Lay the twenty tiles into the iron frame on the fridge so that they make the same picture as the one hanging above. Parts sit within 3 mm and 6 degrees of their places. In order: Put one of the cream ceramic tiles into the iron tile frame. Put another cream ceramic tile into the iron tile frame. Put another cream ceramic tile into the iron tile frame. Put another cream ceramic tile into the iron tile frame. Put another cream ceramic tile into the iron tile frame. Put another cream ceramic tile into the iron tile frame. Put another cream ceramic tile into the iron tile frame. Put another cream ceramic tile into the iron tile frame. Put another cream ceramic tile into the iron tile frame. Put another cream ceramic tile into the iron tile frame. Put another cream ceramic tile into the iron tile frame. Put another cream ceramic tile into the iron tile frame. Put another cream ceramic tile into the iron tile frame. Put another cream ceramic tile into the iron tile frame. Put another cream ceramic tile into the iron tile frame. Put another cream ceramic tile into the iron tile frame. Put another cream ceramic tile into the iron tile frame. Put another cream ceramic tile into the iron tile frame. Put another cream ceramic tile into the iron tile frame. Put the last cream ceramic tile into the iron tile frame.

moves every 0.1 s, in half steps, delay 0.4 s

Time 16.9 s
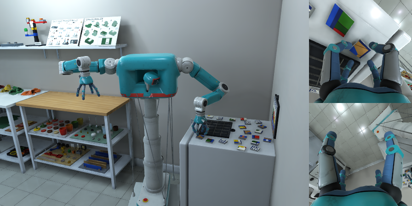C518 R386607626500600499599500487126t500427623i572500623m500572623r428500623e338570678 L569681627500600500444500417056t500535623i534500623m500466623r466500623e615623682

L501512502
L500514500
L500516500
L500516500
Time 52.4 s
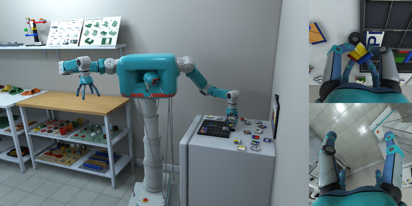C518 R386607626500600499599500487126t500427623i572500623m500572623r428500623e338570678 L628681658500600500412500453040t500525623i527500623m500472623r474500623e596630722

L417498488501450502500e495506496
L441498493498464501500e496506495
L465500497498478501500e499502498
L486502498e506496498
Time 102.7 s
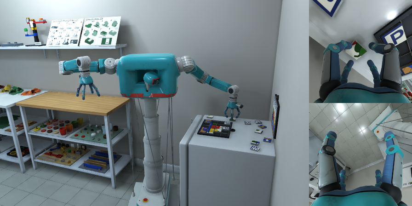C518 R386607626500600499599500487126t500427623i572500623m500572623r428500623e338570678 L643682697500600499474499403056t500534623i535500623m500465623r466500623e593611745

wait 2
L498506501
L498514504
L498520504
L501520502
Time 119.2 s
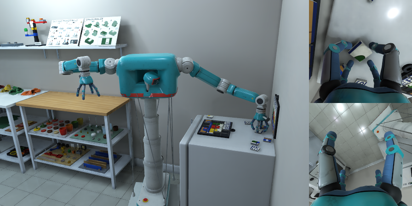C518 R386607626500600499599500487126t500427623i572500623m500572623r428500623e338570678 L674686641500600500441500419056t500535623i534500623m500465622r466500623e620617686

hold
hold
Lt500497500i496500500m500503500r504500500
L500498500t500496500i495500500m500504500
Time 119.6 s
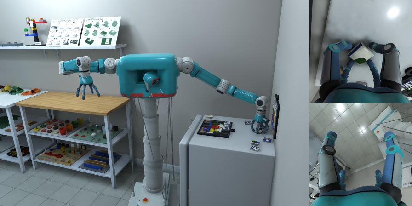C518 R386607626500600499599500487126t500427623i572500623m500572623r428500623e338570678 L674688641500600500441500420056t500535623i534500623m500465622r466500623e620617684

Lt500496500r504500500
Lt500496500i495500500m500504500r504500500
Lt500496500i495500500r504500500
Lt500496500i495500500m500503500r504500500
Lt500496500i495500500m500503500r504500500
Lt500501500i501500500m500504501r499500500
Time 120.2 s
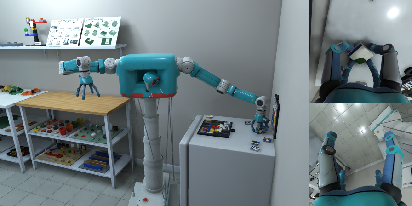C518 R386607626500600499599500487126t500427623i572500623m500572623r428500623e338570678 L674688641500600500441500420048t500530623i530500623m500469622r469500623e620617684

L500486503t500497499i494500498m500505499r506500498
L498474504500498500500t500492497i487500495m500511496r512500495
L487466510500488500500t500488496i482500493m500515494r518500494e497502532
L470466523500472500500e491512553
L449478542501450502500r516500494e475524575
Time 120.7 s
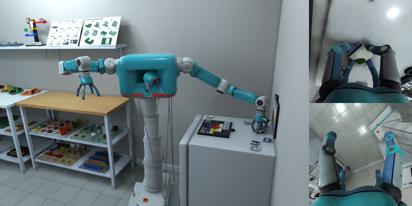C518 R386607626500600499599500487126t500427623i572500623m500572623r428500623e338570678 L674688641500600500441500420043t500527623i527500624m500471623r471500623e620617684

L430490557501434502500
L421498561501426502500
L420498560500424500500e440540579
L421498561500422500500e431542571
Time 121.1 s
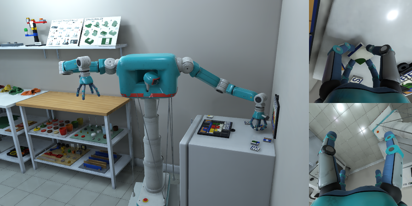C518 R386607626500600499599500487126t500427623i572500623m500572623r428500623e338570678 L671682643500600500449500414040t500526623i526500623m500473623r473500623e619618692

L421498561501422502500e425538563
L421498561501424502500e432520566
L420498560501424502500e430512567
L420498560500424503500e432502568
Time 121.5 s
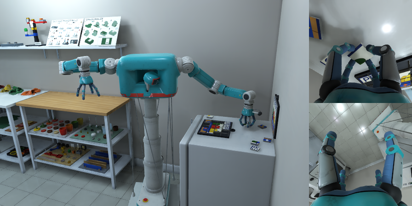C518 R386607626500600499599500487126t500427623i572500623m500572623r428500623e338570678 L655681655500600500499500400040t500526623i526500623m500473623r473500623e609625710

L421498559498424501500e425502560
L426500558501428502500
L435500550501436502500
L454500536501456502500
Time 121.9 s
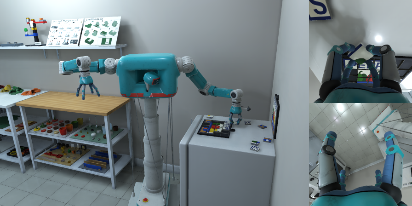C518 R386607626500600499599500487126t500427623i572500623m500572623r428500623e338570678 L638681669500600501553500415040t500526623i526500623m500473623r473500623e593630725

L475500520500474500500
L491502507500488500500
L497502502
hold
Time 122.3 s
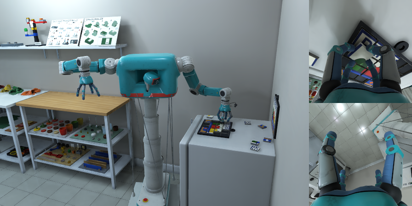C518 R386607626500600499599500487126t500427623i572500623m500572623r428500623e338570678 L622681680500600500589500454040t500526623i526500623m500473623r473500623e576632735

hold
hold
hold
hold
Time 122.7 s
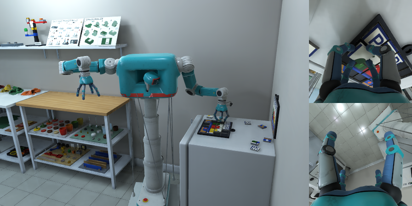C518 R386607626500600499599500487126t500427623i572500623m500572623r428500623e338570678 L618682683500600500594500465040t500526623i526500623m500473623r473500623e571633737

L500502500
L500506500
L500508500
L498506501
L498504501i484501494m500515494r515501494
Li484501494r515501494
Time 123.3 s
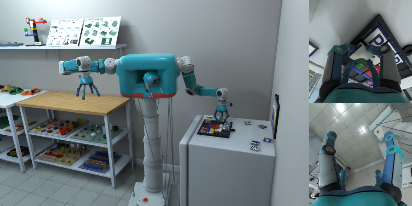C518 R386607626500600499599500487126t500427623i572500623m500572623r428500623e338570678 L618682683500600500594500465040t500526623i526500623m500473623r473500623e571633737

L500498500i484501494r515501494
Li484501494r515501494
Lt500492497i488501496m500511496r512501496
L500498500t500497499i496500499m500504499r504500499
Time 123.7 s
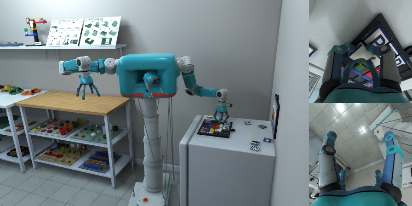C518 R386607626500600499599500487126t500427623i572500623m500572623r428500623e338570678 L618684683500600500593500465040t500526623i526500623m500473622r473500623e570633737

L500500500t500501500i501500500m500499500r499500500
Lt500502500i502500500m500498500r498500500
Lt500503500i503500500m500497500r497500500
Lt500504500i504500500m500496500r496500500
Lt500505500i506500500m500495500r495500500
L500492500t500504500
L503484500
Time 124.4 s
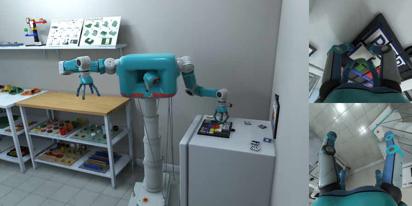C518 R386607626500600499599500487126t500427623i572500623m500572623r428500623e338570678 L618684683500600500593500464044t500528623i528500623m500471623r471500623e570633736

L520482500500498500500
L542486498t500501500
L570492496500496500500e550502476
L595496492500494500500e566500464
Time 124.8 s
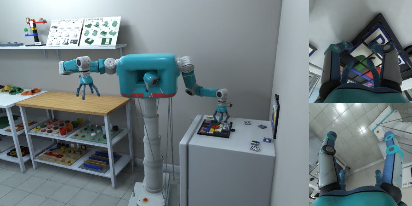C518 R386607626500600499599500487126t500427623i572500623m500572623r428500623e338570678 L618683683500600500593500465054t500534623i534500623m500466623r466500623e570633737

L605498492500492500500e573494461
L608498492500494500500e575488460
L606498493500494500500e574484455
L606496493500494500500e570480450
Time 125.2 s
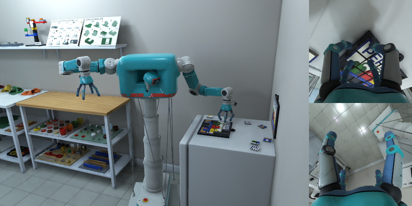C518 R386607626500600499599500487126t500427623i572500623m500572623r428500623e338570678 L630681682500600500594500467056t500535623i535500623m500466623r466500623e577633734

L601498493499494498500
L589500494500494497500
L562500498
L534502499500498500500
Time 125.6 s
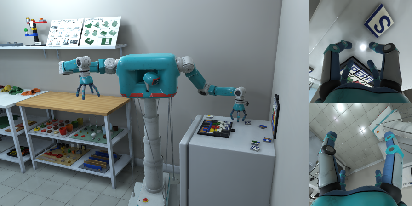C518 R386607626500600499599500487126t500427623i572500623m500572623r428500623e338570678 L653681681499600500596501471056t500535623i535500623m500466623r466500623e594630725

L513502500500498500500
L503500500
hold
hold
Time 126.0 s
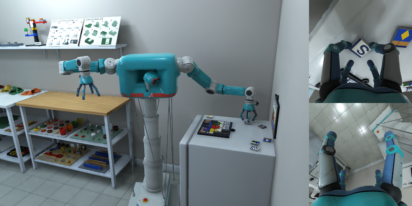C518 R386607626500600499599500487126t500427623i572500623m500572623r428500623e338570678 L669681680500600500597500475056t500535623i535500623m500466623r466500623e606625715

hold
L496508501
L492518503500498500500
L494522502
L498522501
L500516500
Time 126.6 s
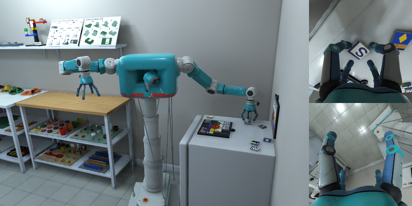C518 R386607626500600499599500487126t500427623i572500623m500572623r428500623e338570678 L670682680500600500597500475056t500535623i535500623m500466623r466500623e607625714

L500510500
L498504501
L498502501
hold
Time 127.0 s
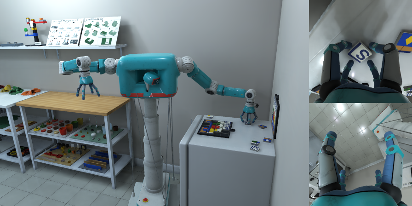C518 R386607626500600499599500487126t500427623i572500623m500572623r428500623e338570678 L669686680500600500597500476056t500535623i535500623m500466623r466500623e606626714

hold
L498500501t500495500i496500500m500504500r505500500
hold
Li496500500m500504500
Lt500496500i496500500m500504500r505500500
Lt500496500i496500500m500504500r504500500
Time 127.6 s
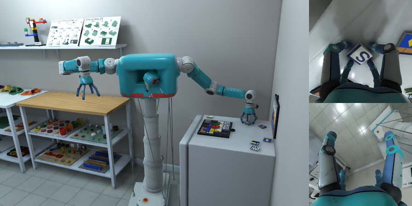C518 R386607626500600499599500487126t500427623i572500623m500572623r428500623e338570678 L669688680500600500597500476056t500535623i534500623m500466623r466500623e606626713

Lt500496500i496500500m500504500r504500500
Lt500498500i496500500m500499500r505500500
L500498500t500501500i496500500m500499500r499500500
L500488500t500497499i496500499m500505499r505500499
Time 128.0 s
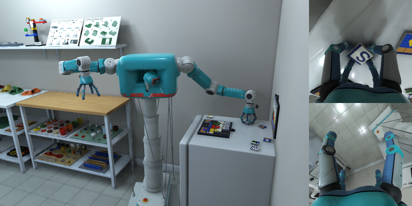C518 R386607626500600499599500487126t500427623i572500623m500572623r428500623e338570678 L669688680500600500597500476046t500529623i531500623m500470623r471500623e606626713

L499474498500502500500t500492497i490500497m500512497r511500496e498500504
L492464493499516498500t500488496i484500494m500518494r518500493
L479466483499534498500t500488496i484500494
L465478471500560500500
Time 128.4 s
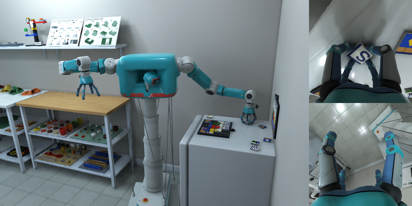C518 R386607626500600499599500487126t500427623i572500623m500572623r428500623e338570678 L669688680500600500597501476044t500528623i529500623m500470623r472500624e606626713

L452490461500580500500t500489496
L447496455500590500500e495496514
L444498455500592500500e499496511
L444498455499592498500e503490510
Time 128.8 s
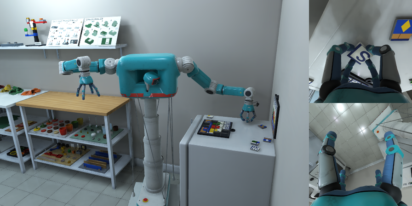C518 R386607626500600499599500487126t500427623i572500623m500572623r428500623e338570678 L666681677500600500591500459040t500526623i527500623m500473623r474500623e605626716

L446496453499592498500e508486507
L446496453500592500500e511484501
L444498455500592500500e516484498
L446498456500592500500e518484496
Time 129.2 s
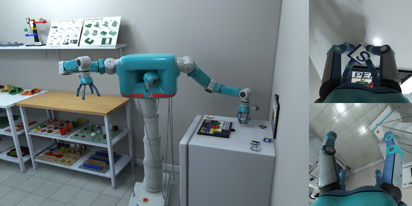C518 R386607626500600499599500487126t500427623i572500623m500572623r428500623e338570678 L654681668500600500546500411040t500526623i527500623m500473623r474500623e605624719

L446498456500592500500e520484490
L446496453498592501500e523482484
L446496453498592501500e525482480
L446496453499592498500e526482475
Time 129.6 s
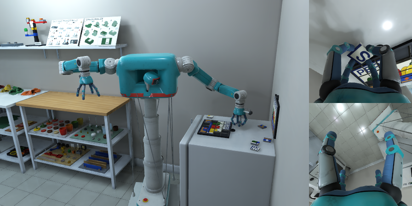C518 R386607626500600499599500487126t500427623i572500623m500572623r428500623e338570678 L642681658500600500479501402040t500526623i527500623m500473623r474500623e607621720

L446496453499592498500e527482469
L444498455500592500500e526482462
L446498456500590500500e524486459
L450496458500584500500e522486457
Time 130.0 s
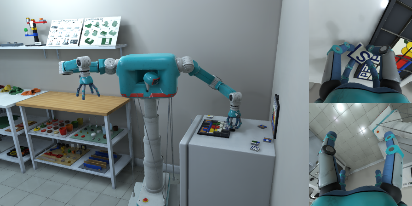C518 R386607626500600499599500487126t500427623i572500623m500572623r428500623e338570678 L631681648500600500422500438040t500526623i527500623m500473623r474500623e612617717

L456496463500574500500e519488460
L469498473500554500500
L482500486500532500500
L494500495498514501500
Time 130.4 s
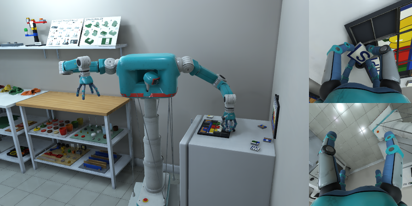C518 R386607626500600499599500487126t500427623i572500623m500572623r428500623e338570678 L619681638500600500400500501040t500526623i527500623m500473623r474500623e618613709

L499500498
hold
hold
hold
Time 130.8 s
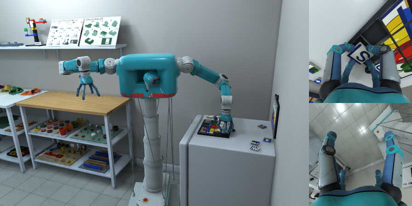C518 R386607626500600499599500487126t500427623i572500623m500572623r428500623e338570678 L613682633500600500407500536040t500526623i527500623m500473623r474500623e621611702

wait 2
L497504500
L493512498500498500500
L496514498
L497510500m501516494
L498504501m501516494
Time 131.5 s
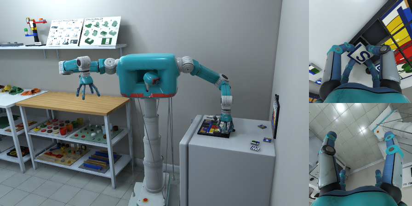C518 R386607626500600499599500487126t500427623i572500623m500572623r428500623e338570678 L613682633500600500407500536040t500526623i527500623m500473623r474500623e621611702

Lm501516494
Lm501516494
Lm501516494
L500498500t500492497i488500496m501512496r512500496
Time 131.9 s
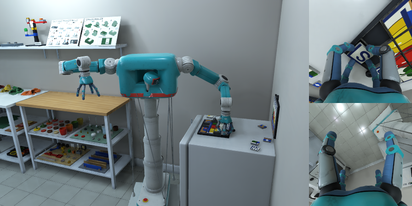C518 R386607626500600499599500487126t500427623i572500623m500572623r428500623e338570678 L612685632500600500406500535040t500526623i527500623m500473623r474500623e620613702

L500500500t500497499i496500499m500504499r504500499
Lt500501500i501500500m500499500r499500500
Lt500502500i502500500m500498500r498500500
Lt500503500i503500500m500497500r497500500
Lt500504500i504500500m500496500r496500500
Lt500506500i505500500m500495500r494500500
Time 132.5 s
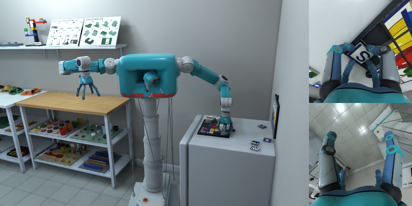C518 R386607626500600499599500487126t500427623i572500623m500572623r428500623e338570678 L612685632500600500406500535040t500526623i528500623m500472623r473500623e620613702

L501488502m500497500
L503478500m500498500
L514476489500502500500
L529482475502506499500
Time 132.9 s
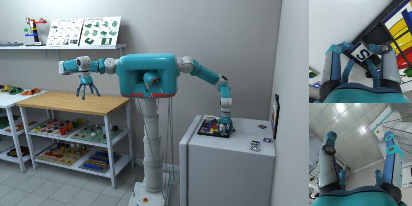C518 R386607626500600499599500487126t500427623i572500623m500572623r428500623e338570678 L612685632500600500406500535047t500530623i531500623m500469623r470500623e620613702

L554490455502510499500e510498457
L573496441500514500500e509500443
L581498432498516501500e508498433
L581498432500516500500e504498426
